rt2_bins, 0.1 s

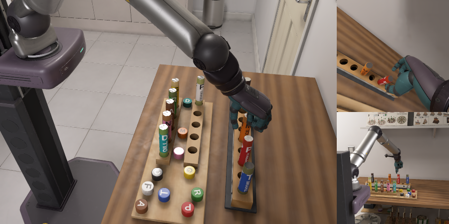R 714 -184 168, 0 0 -100, 100 -1 0, 30, tips 15 15 124, 15 77 125, 6 44 68, -10 40 62, -22 40 56. Base. Camera 613 -753 685, -14 74 -65, 98 18 -1

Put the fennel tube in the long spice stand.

0 119 143 133 128 128 128 179 128 128 128 128 128 128 128 128 128 128 128 128 128 128 129 128 128 128
